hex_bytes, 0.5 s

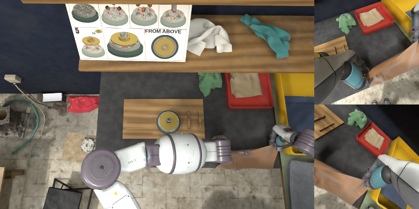R 563 1075 89, 11 91 -41, 0 41 91, 0, tips 19 55 153, 33 64 155, 5 65 155. L 319 1102 36, 26 82 -51, 0 -53 -85, 0, tips 22 -49 151, 31 -67 154, 6 -64 153. Base. Camera 1209, 0 97 26, 100 0 0

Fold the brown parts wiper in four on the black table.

7DFA9C7E67627FF811FFF8008008008008008008008008008555D974B8FB81883BFFF800800800800800800800800800800800800
